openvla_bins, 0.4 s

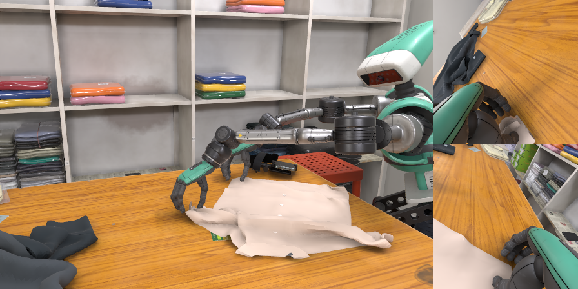R 63 113 1330, -9 100 4, -98 -10 16, 34, tips 15 22 124, 21 71 126, 4 71 125, -12 71 122, -28 74 109. L -73 174 1087, 0 99 16, 99 -3 14, 34, tips 15 -22 124, 21 -72 125, 4 -71 125, -13 -72 122, -27 -74 109. Camera 484, 1 -96 -27

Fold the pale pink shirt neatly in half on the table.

128 128 128 128 129 124 91 128 128 128 128 128 128 128 128 128 128 128 128 128 128 128 127 129 128 128 128 128 92 128 128 128 128 128 128 128 128 128 128 128 128 128 128 128
